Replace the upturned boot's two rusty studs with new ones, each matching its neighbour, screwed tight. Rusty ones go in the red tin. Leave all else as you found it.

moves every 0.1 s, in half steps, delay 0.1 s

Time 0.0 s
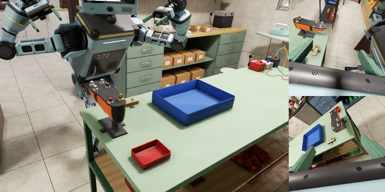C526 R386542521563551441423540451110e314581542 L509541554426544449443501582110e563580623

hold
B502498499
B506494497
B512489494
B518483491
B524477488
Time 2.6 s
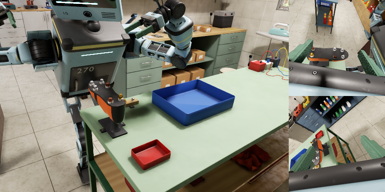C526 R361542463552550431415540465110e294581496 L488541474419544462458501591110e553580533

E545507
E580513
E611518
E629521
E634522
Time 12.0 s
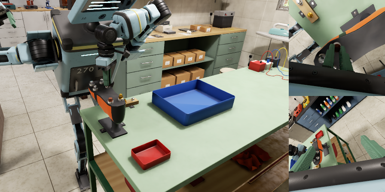C526 R360542463552550431415540465110e294581495 L463595469499600500498500400019e519525520

Le505510496
hold
L500500500500506500500
L500500500500536500500e517528489
L500502500502568499500
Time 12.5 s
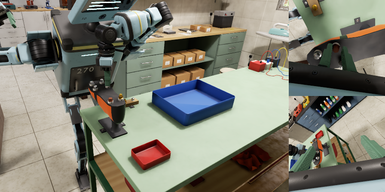C526 R361542463552550431415540465110e294581495 L463595469500600500500500400023e521529518

L500502500502592499500
L498500501500606500500
L498500501500610500500
L501500502500612500500
L500500500500610500500
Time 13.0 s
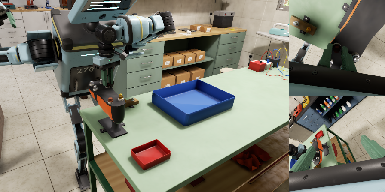C526 R361542463552550431415540465110e294581495 L463595469500600500421500439023e525538515

L500502500500612500500
L498502501500610500500
L500500500500608500500e499514493
L500500500500608500500
L498500501500612500500e500514494
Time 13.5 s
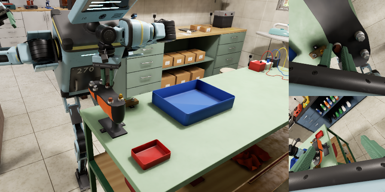C526 R361542463552550431415540465110e294581495 L464595469500600500407500536023e526545512

L500500500500612500500
L500498500500612500500
L500500500500610500500
L500500500500610500500
L500502500500610500500e500518494
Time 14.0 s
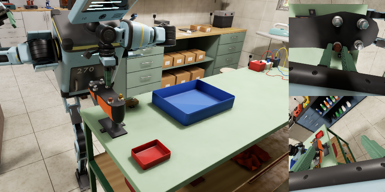C526 R361542463552550431415540465110e294581495 L464595469500600500484500599023e527551510

L499502498500612500500
L498500501500612500500
L498500501500612500500
L500500500500612500500
L500500500500612500500e500512497
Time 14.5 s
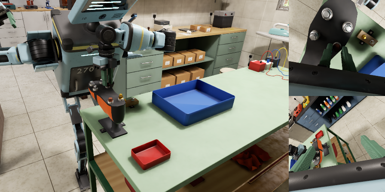C526 R361542463552550431415540465110e294581495 L463595469500600500577500563023e527557509

L500500500500614500500
L500500500499610498500
L500500500500600500500e497482503
L500500500500588500500e503466510
L500498500500554500500
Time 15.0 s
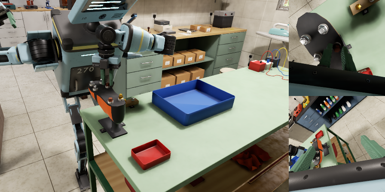C526 R361542463552550431415540465110e294581495 L463595469500600500593500463023e527555509

L500500500500520500500
hold
L500500500500500500477
L500500500
hold
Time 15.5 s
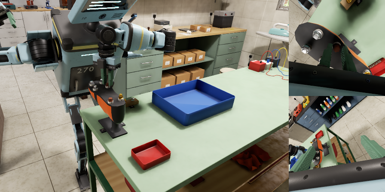C526 R361542463552550431415540465110e294581496 L463595469500600500589500454013e527555509

hold
hold
hold
L502500499500464500500
L502500499500428500500
L502500499499406498500
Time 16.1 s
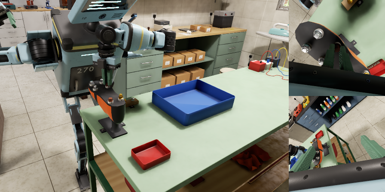C526 R361542463552550431415540465110e294581496 L463595469500600500596501471013e527554510

L502500499499394498500
L502500499500390500500e498474507
L502500499500390500500
L502500499500388500500
L502500499500388500500
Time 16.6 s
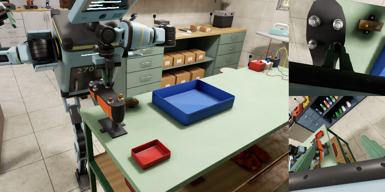C526 R361542463552550431415540465110e294581496 L463595469500600500569500572013e527548511

L502500499500388500500e496474508
L502500499499388498500
L502500499499388498500
L502500499500390500500e493468511
L500500497500390500500
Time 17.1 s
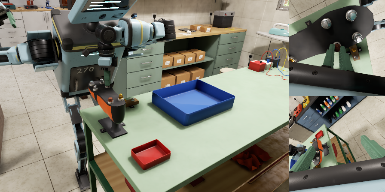C526 R361542463552550431415540465110e294581495 L463595470500600500472499596013e526541514

L502500496499388498500
L502500496499388498500
L502500496499388498500
L502500496499388498500e488464513
L503500495499386498500
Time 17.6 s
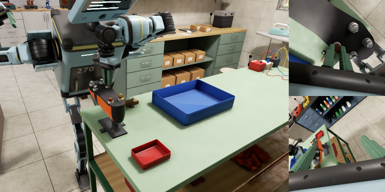C526 R361542463552550431415540465110e294581495 L463595470500600501403500524013e523533516

L505498496499388498500
L505498496499390498500
L505498496499388498500e477462517
L506498495499388498500
L506498495499386498500
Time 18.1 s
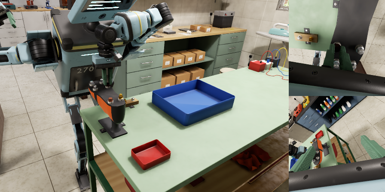C526 R361542463552550431415540465110e294581495 L463595470499600501423500436013e518524520

L506498495499390498500
L506498495499400498500e491488505
L506498495499416498510e512514492
L506498495499450498500e515518493
hold
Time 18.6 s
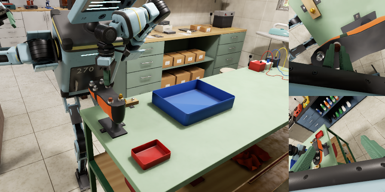C526 R361542463552550431415540465110e294581495 L463595469500600500502500400022e518523521

L498500501500498500500
L497500503500506500500
L498502501500536500500e524540482
L500502500500570500500e536566472
L502502499500592500500
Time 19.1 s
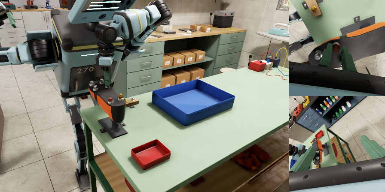C526 R360542463552550431415540465110e294581495 L463595469500600500487500401023e522530518

L500500500502604499500
L498500501502610499500
L498500501500612500500
L500500500500612500500
L500500500500610500500
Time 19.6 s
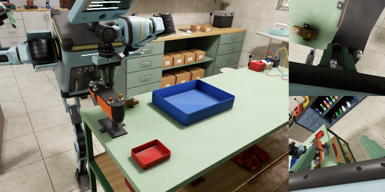C526 R361542463552551431415540465110e294581495 L464595469500600500406500467023e525540514

L498500501500610500500
L498500501500608500500e503510497
L500502500500610500500
L500500500500610500500
L500500500500612500500e502520493
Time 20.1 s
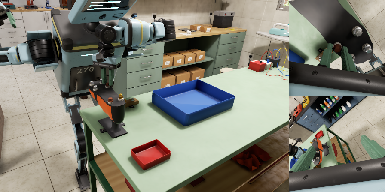C526 R361542463552550431415540465110e294581495 L463595469500600500417500555023e526546512

L500500500500612500500
L498500501500612500500
L498500501500610500500
L500502500500612500500
L500500500500612500500e502516496
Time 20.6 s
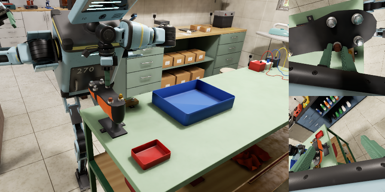C526 R361542463552550431415540465110e294581495 L463595469500600500506500600023e527552510

L500500500500612500500
L500500500502612499500
L500502500502612499500
L499500498500612500500
L498500501500612500500
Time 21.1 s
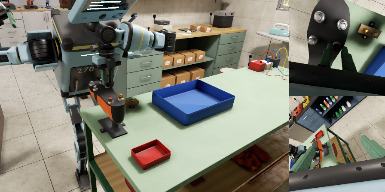C526 R361542463552551431415540465110e294581495 L463595469500600500594500535023e527557508

L500500500500610500500e499504498
L500500500500602500500e501484504
L500500500500588500500
L500500500500554500500
L500500500500520500500
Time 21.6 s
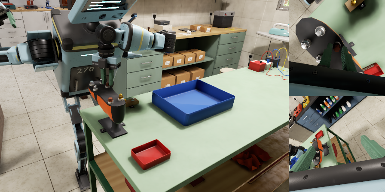C526 R361542463552550431415540465110e294581495 L463595469500600500590500457023e527557508

hold
L500500500500500500477
hold
hold
hold
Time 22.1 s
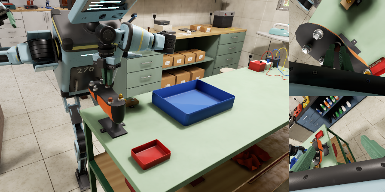C526 R361542463552550431415540465110e294581495 L463595469500600500589500454013e527557508

hold
hold
L500500500500466500500e501486504
L502500499500428500500
L502500499500406500500
L502500499500396500500
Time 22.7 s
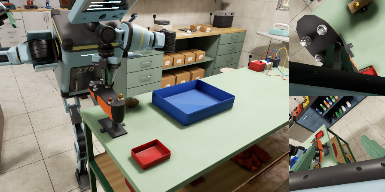C526 R361542463552550431415540465110e294581495 L463595469500600500600500497013e527554509

L502500499500390500500
L502500499500388500500
L502500499500388500500e499472508
L502500499500388500500
L502500499499388498500
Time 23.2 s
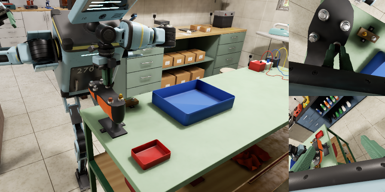C526 R361542463552550431415540465110e294581495 L463595469500600500544500590013e527549511

L502500499499388498500
L502500499500388500500
L502500499500386500500e495470510
L500500497499390498500
L500500497499388498500
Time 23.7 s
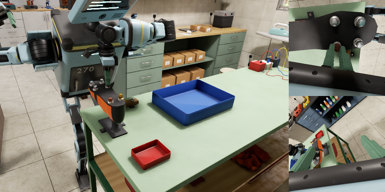C526 R361542463552550431415540465110e294581495 L463595470500600500454500589013e526542513

L502500496499388498500
L502500496500390500500e492468512
L502500496499388498500
L502500496499388498500
L505500496499388498500
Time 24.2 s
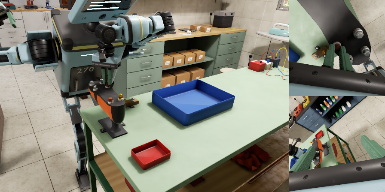C526 R361542463552550431415540465110e294581495 L463595470500600501400500505013e523534516

L505500496499386498500
L505500496499386498500e483462514
L505500496499388498500
L505500496499388498500
L506498495499390498500
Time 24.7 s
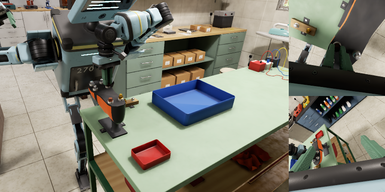C526 R360542463552550431415540465110e294581496 L463595470499600501455500410013e519526519

L506500495499400498500e495492504
L505500496499416498510e512520492
L505500496499450498500
Le506512495
hold
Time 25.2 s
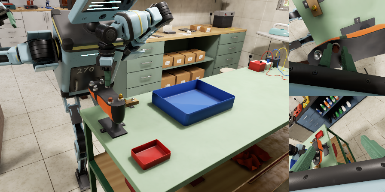C526 R361542462552551431415540465110e294581495 L464595469500600500504500400023e520527519

L498500501500506500500
L500500500500536500500
L500500500500570500500
L500500500500594500500
L501500502502604499500
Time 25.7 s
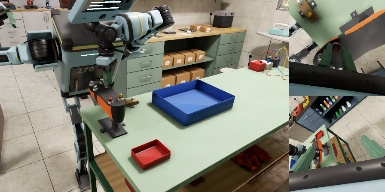C526 R361542463552551431415540465110e294581495 L463595469500600500460500409023e523531517

L500500500502610499500e509526489
L498500501500612500500
L498500501500612500500
L500502500500612500500
L499502498500612500500
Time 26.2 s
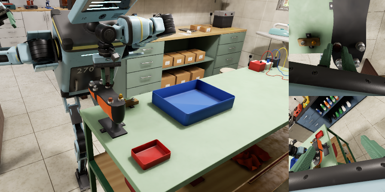C526 R361542463552550431415540465110e294581495 L463595469500600500400500498023e525540514

L500500500500612500500
L498500501500612500500e504522492
L500500500500612500500
L500500500500612500500
L500500500500612500500
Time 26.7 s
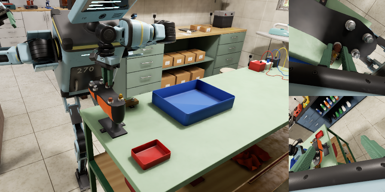C526 R361542463552551431415540465110e294581496 L464595469500600500440500580023e527547512

L498500501500612500500
L498500501500610500500e500518494
L500500500502612499500
L500502500500612500500
L500500500500614500500
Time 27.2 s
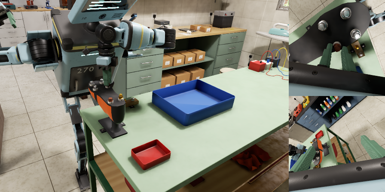C526 R361542463552550431415540465110e294581496 L463595469500600500539500592023e527553510

L500500500500612500500
L499500498500612500500e500512497
L500500500500612500500
L500500500500612500500
L498500501500608500500e496510495
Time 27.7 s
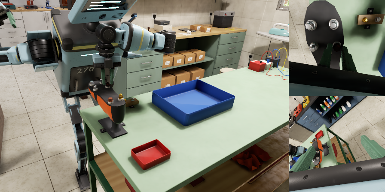C526 R361542463552550431415540465110e294581495 L464595469500600500599500512023e527558508

L500500500500600500500e498490501
L500500500500584500500
L500500500500550500500e503494503
L500502500500518500500
hold
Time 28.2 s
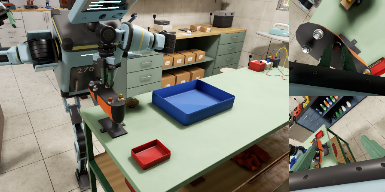C526 R361542463552551431415540465110e294581496 L463595469500600500588500453023e527556509

L500500500500500500477
hold
hold
hold
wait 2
L500500500500464500500
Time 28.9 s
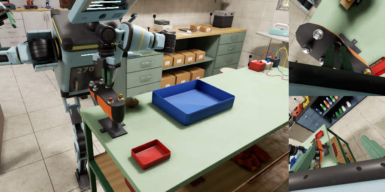C526 R361542463552550431415540465110e294581496 L463595469499600500588500453013e527556509

L502500499500428500500
L502500499500406500500
L502500499500396500500
L500500500500390500500e501478507
L500500500502388499500
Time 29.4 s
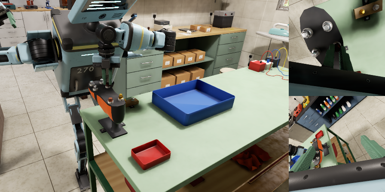C526 R361542463552550431415540465110e294581495 L463595469500600500593501536013e527553510

L500500500500388500500
L502500499499388498500
L502500499500388500500e496470508
L502500499500388500500
L502500499499388498500
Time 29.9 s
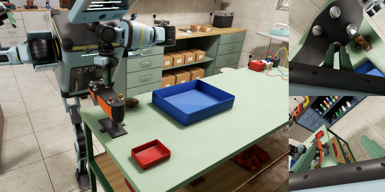C526 R361542463552550431415540465110e294581495 L463595469500600500526500597013e527546512

L500498497499388498500
L500498497500388500500
L500498497500388500500e492470509
L502498496499386498500
L502498496499388498500
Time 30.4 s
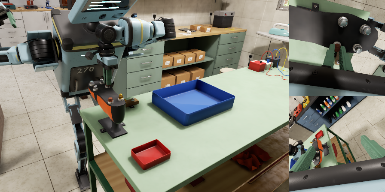C526 R361542463552550431415540465110e294581495 L463595470500600501429499571013e525539514

L502498496499388498500
L502498496499386498500e488464513
L503498495499388498500
L503498495499388498500
L505498496499388498500
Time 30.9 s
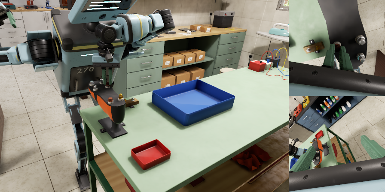C526 R361542463552550431415540465110e294581495 L463595470500600501403500474013e522531517

L505498496499388498500e482462516
L506498495499388498500
L506498495499390498500
L506498495499400498500e495492504
L505498496499416498510e513522491
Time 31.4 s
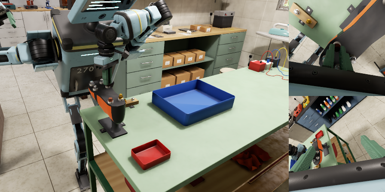C526 R360542463552550431415540465110e294581495 L463595470499600501472500404013e519524520

L505498496499450498500
hold
hold
L498500501500506500500
L500500500500534500500
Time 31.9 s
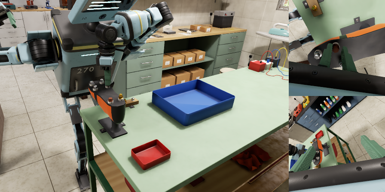C526 R361542463552550431415540465110e294581495 L463594469500600500501500400023e520527519

L500500500500568500500
L500502500502594499500
L500502500500606500500
L500500500500612500500
L500500500500612500500
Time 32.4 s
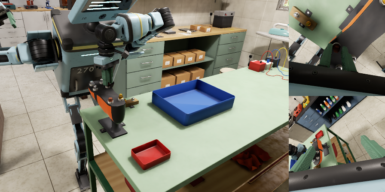C526 R361542463552550431415540465110e294581495 L463595469500600500434500425023e524535516

L498500501500612500500
L498500501500612500500
L500500500500612500500
L500502500500612500500e505526490
L500502500500612500500
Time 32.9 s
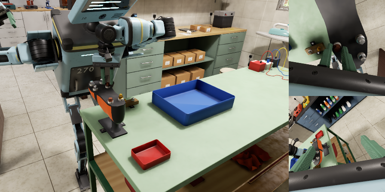C526 R361542463552551431415540465110e294581495 L463595469500600500405500530023e526543513

L498500501500614500500
L498500501500612500500e502520493
L500500500500610500500
L500500500500610500500
L500502500500610500500
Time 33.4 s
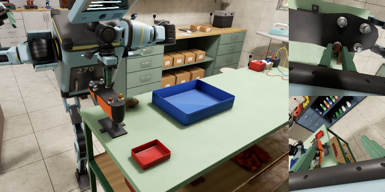C526 R361542463552550431415540465110e294581496 L463595469500600500479500598023e527550511

L500500500500610500500
L500500500500612500500
L500500500500612500500e498516494
L498502501500612500500
L500500500500610500500
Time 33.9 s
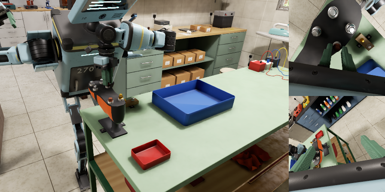C526 R361542463552550431415540465110e294581495 L464595469500600500567500574023e527555509

L500500500500610500500
L500500500500612500500e495512494
L499500498500612500500e499502498
L500500500500600500500e500486503
L500502500500584500500
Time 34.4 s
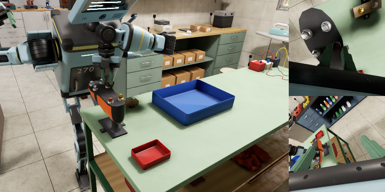C526 R361542463552551431415540465110e294581496 L463595469500600500596500473023e527557509

L500502500500550500500
hold
hold
L500498500500500500477
hold
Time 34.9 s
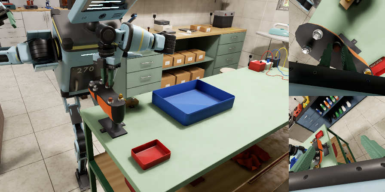C526 R361542463552550431415540465110e294581496 L463595469500600500588500452023e527557508

L500500500
hold
hold
hold
L502500499500458500500e501464510
L502500499499416498500e503450516
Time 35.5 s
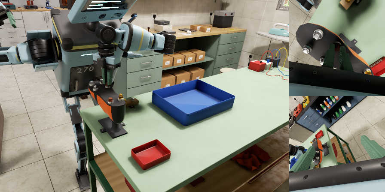C526 R361542463552551431415540465110e294581495 L463595469499600500596501471013e527555509

L502500499499396498500
L502500499500392500500
L502500499500388500500e499474508
L502500499500388500500
L502500499500390500500
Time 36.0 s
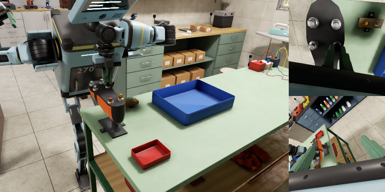C526 R361542463552550431415540465110e294581495 L463595469500600500581500559013e527547512

L502500499500388500500
L502500499499390498500
L502500499499392498500
L502500499500392500500
L502500499500388500500
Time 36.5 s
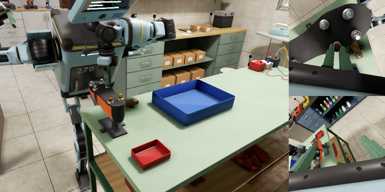C526 R361542463552550431415540465110e294581495 L463595470500600500492500600013e526541513

L500500497500388500500
L502500496499388498500e489466512
L502500496499388498500
L502500496499386498500
L502500496499388498500
